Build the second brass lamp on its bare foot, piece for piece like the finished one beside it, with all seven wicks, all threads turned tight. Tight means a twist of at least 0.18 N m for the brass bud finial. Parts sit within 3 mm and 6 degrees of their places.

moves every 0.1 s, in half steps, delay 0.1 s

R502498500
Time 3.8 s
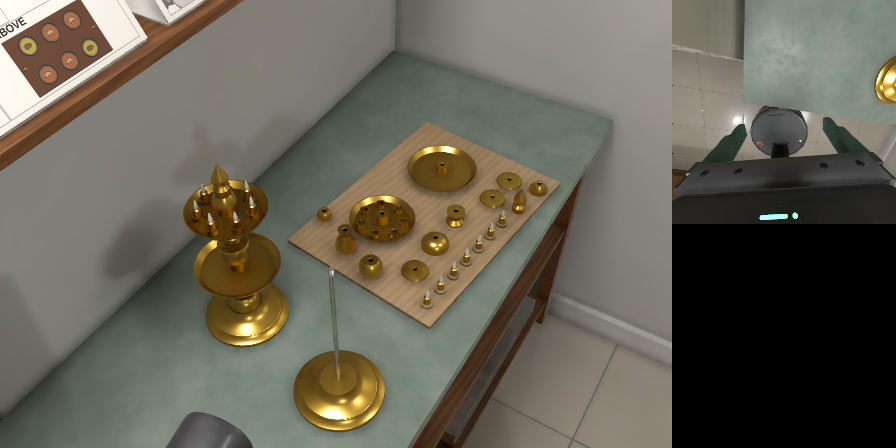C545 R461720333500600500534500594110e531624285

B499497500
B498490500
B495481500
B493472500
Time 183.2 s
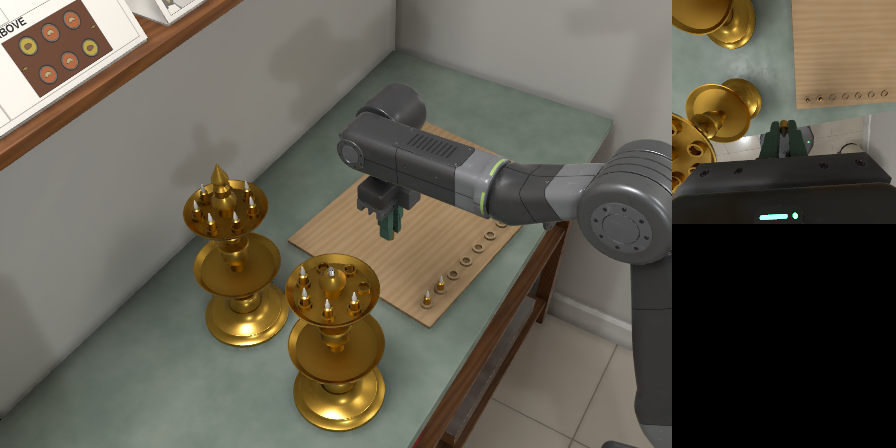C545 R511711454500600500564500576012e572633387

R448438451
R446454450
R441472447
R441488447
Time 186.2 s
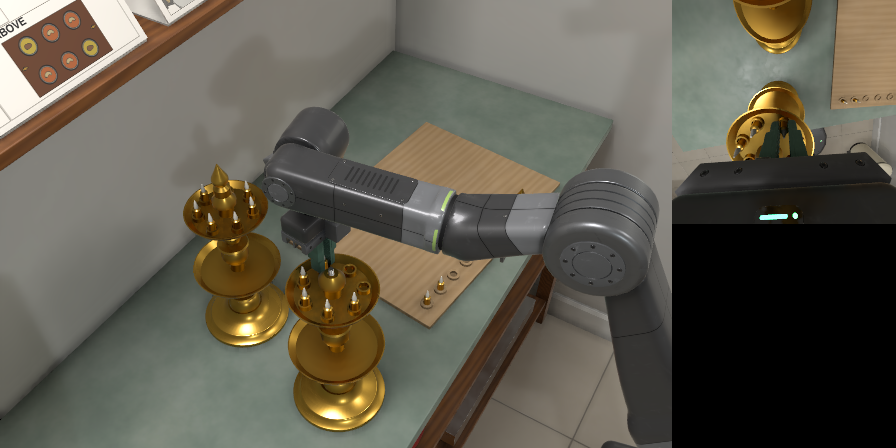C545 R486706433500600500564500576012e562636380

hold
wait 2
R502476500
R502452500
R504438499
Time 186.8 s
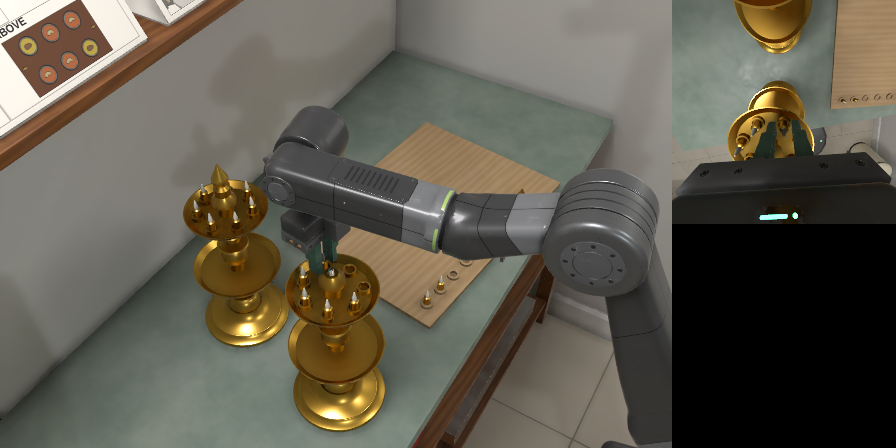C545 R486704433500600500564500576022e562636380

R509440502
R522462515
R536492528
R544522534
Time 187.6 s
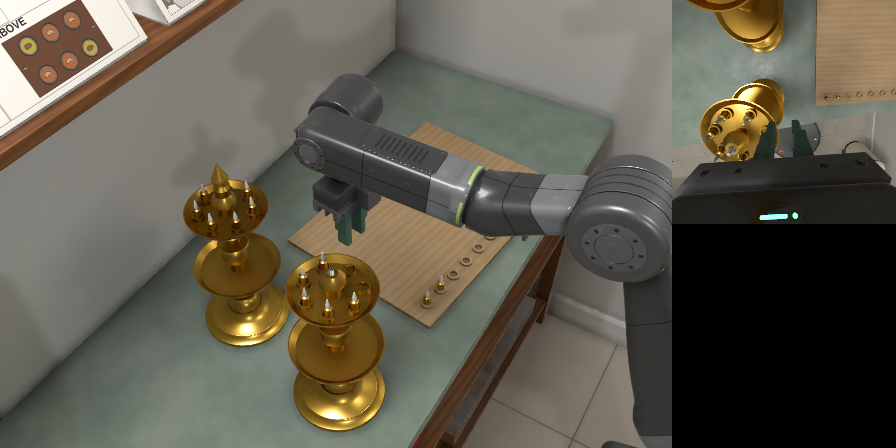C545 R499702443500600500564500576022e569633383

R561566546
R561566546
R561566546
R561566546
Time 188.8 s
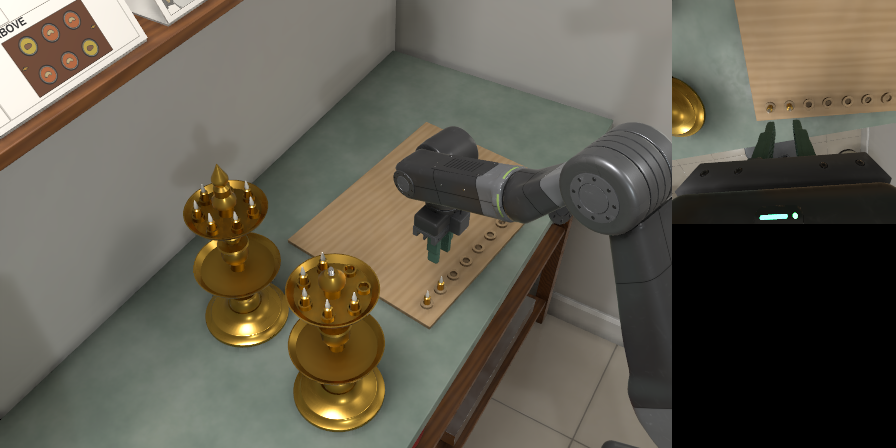C545 R536747473500600500564500577025e573640404

R504542501
R501520498
R501504498
hold
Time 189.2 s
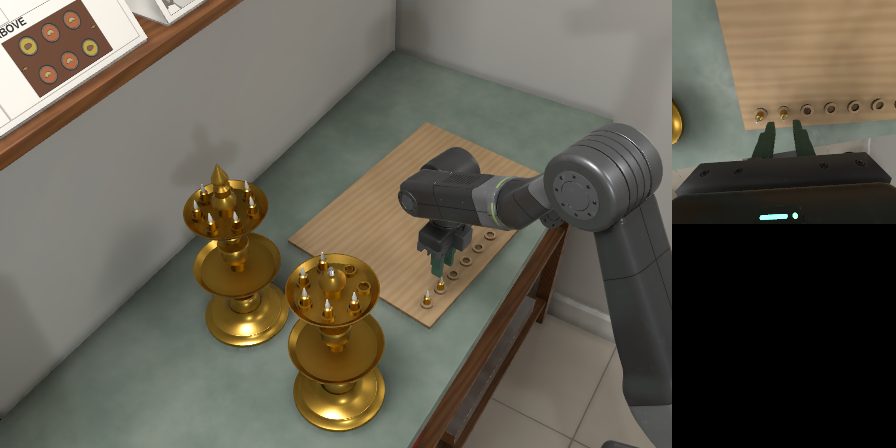C545 R539759474500600500564500577025e571643408

hold
hold
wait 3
R501518496
R501538496
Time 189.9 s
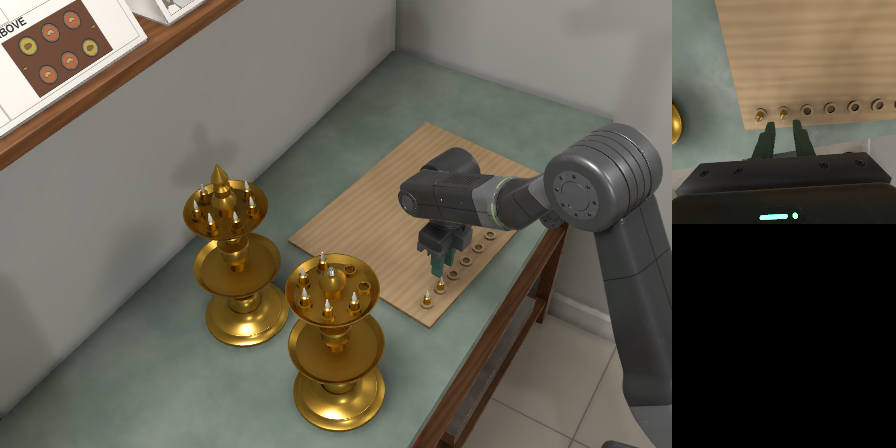C545 R539759475500600500564500577025e571643408

R500546498
R501542498
R501532498
R501518498
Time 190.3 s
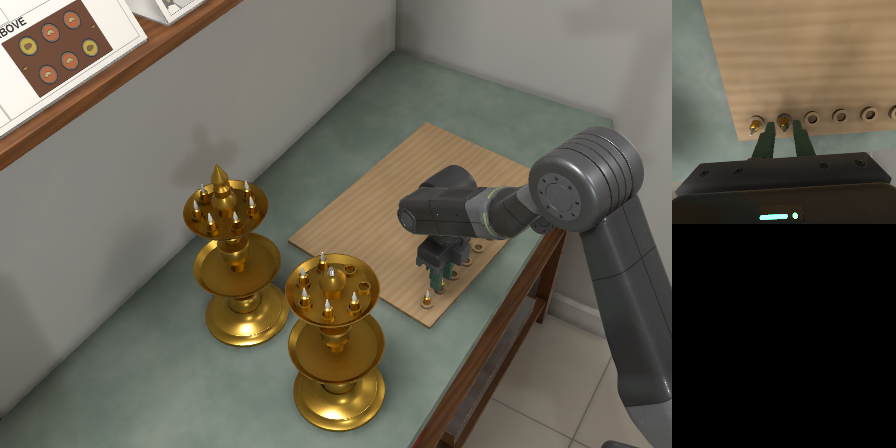C545 R539769474500600500564500577025e567647412

R501508498
hold
hold
R501498498500500500475
hold
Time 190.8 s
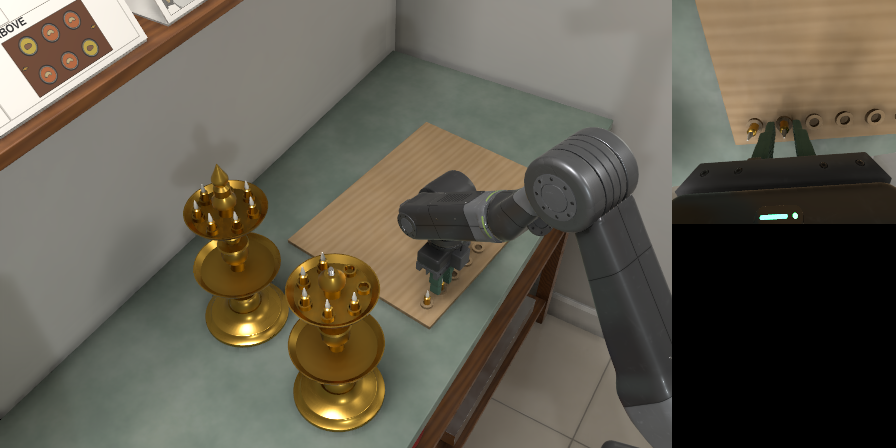C545 R539771474500600500564500577025e567649413

hold
hold
hold
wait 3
R500478498
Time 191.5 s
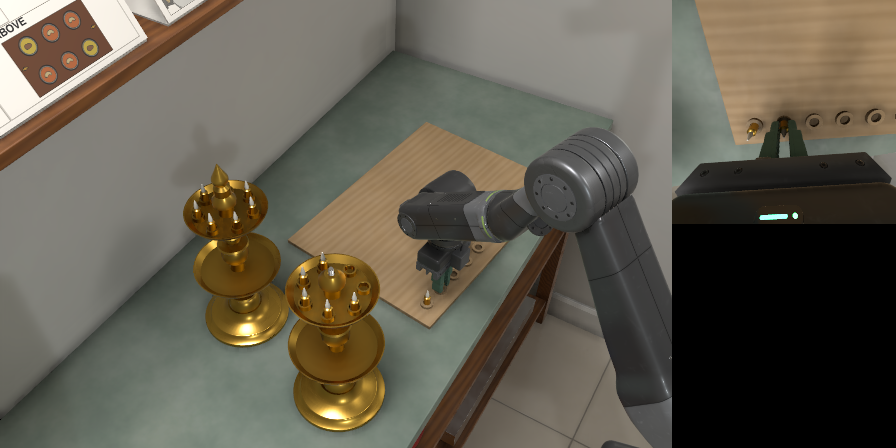C545 R539772474500600500564500577012e567649413

R500458498
R498440492
R494430485
R483424473500496500500
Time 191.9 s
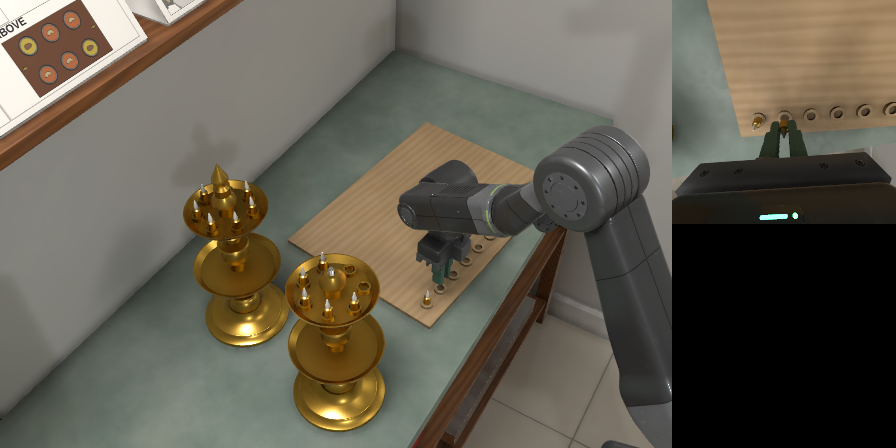C545 R538764474500600500564500576012e569645410

R474424463500494500500
R470420454500494500500
R467414451500494500500
R466412449498494500500
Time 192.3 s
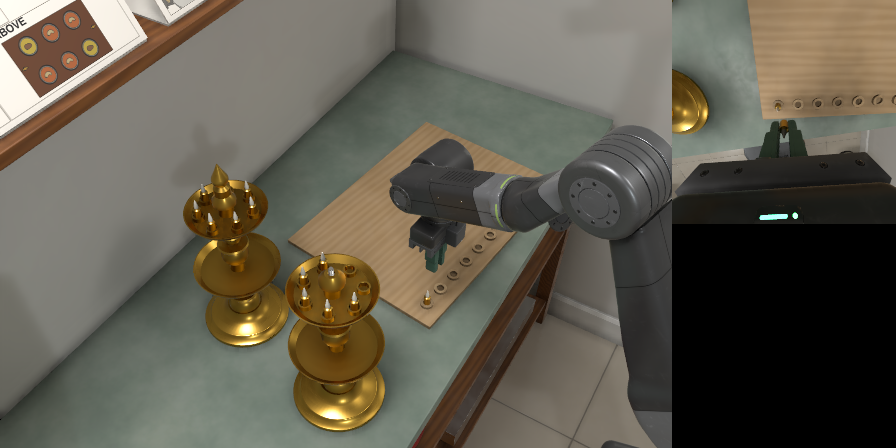C545 R533747467500600500562500579012e573637399

R466414449498494500500
R466414449500494500500
R466414449500492500500
R466414449498492500500
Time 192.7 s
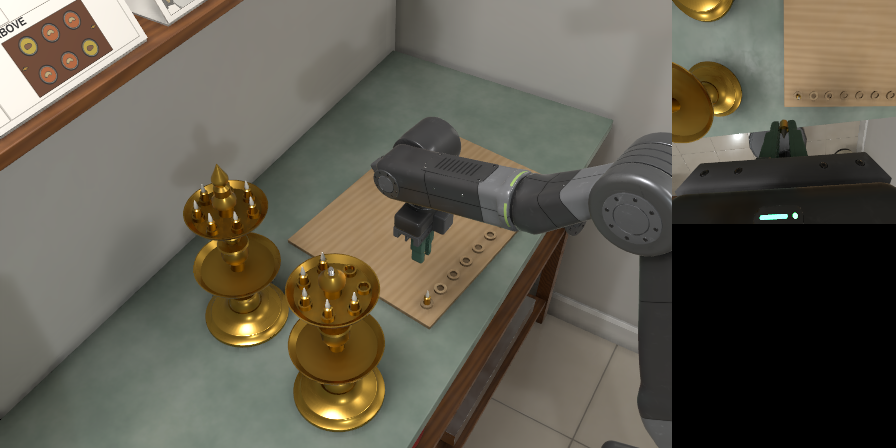C545 R526730457500600500558500581012e577632388

R467414451498494500500
R467416451500494500500
R467420451500494500500
R464430447500494500500
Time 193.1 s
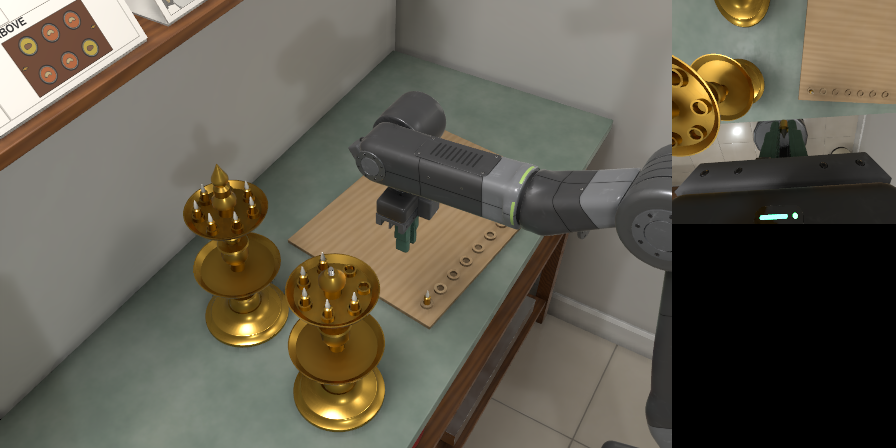C545 R517708445500600500553500585012e580628380

R461446444
R457468439498498500500
R456486435498498500500
R463498443
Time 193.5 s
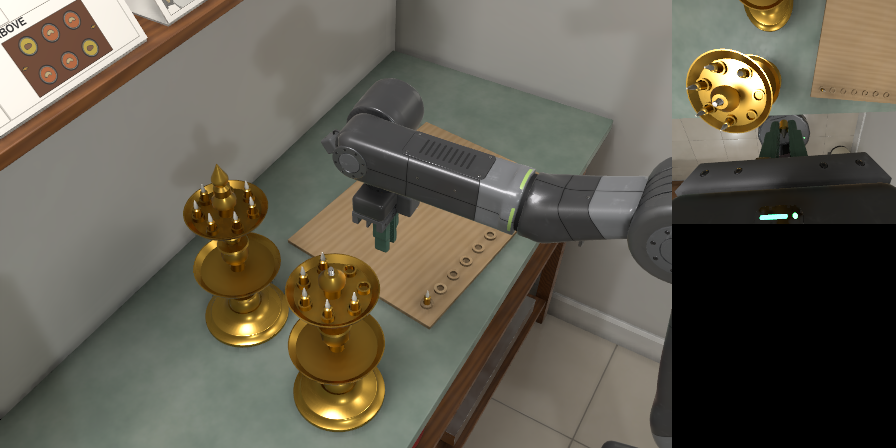C545 R508696432500600500551500586012e580627375

R472504456
R483516473
R493524487
R499516494
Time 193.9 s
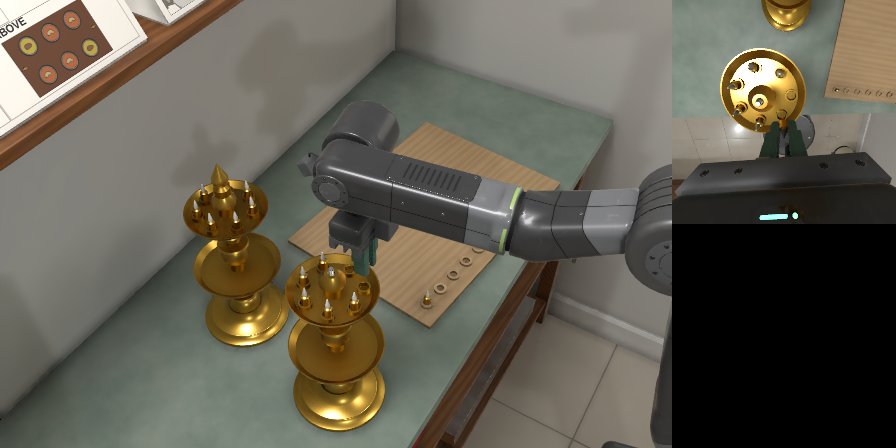C545 R502697423500600500550500586012e577628372

hold
hold
hold
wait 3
R504500501
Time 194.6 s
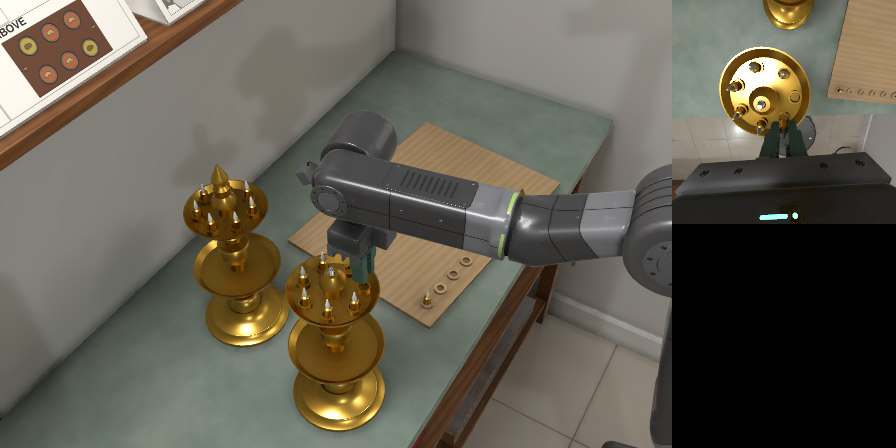C545 R501700422500600500550500586012e577628372

hold
R502498500
hold
hold
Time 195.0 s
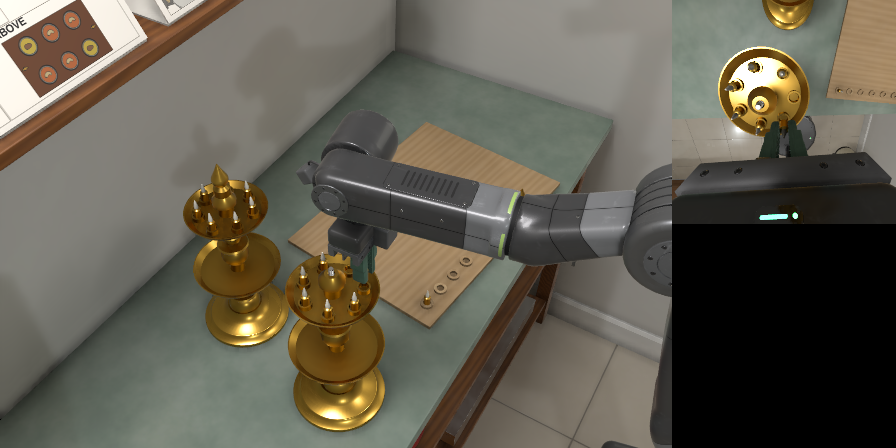C545 R501700422500600500550500586012e577628372

R501510498
R501518498
R501518498
R501514498
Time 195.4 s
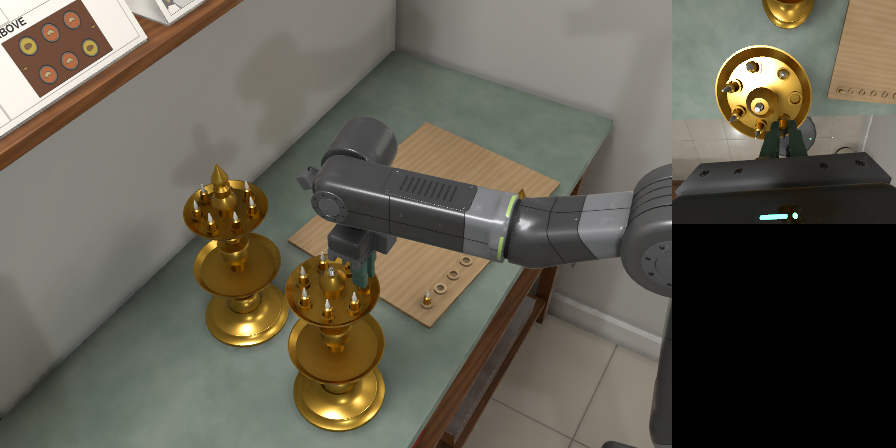C545 R501703422500600500550500586012e577628372

R502512500
R502510500500500500510
hold
hold
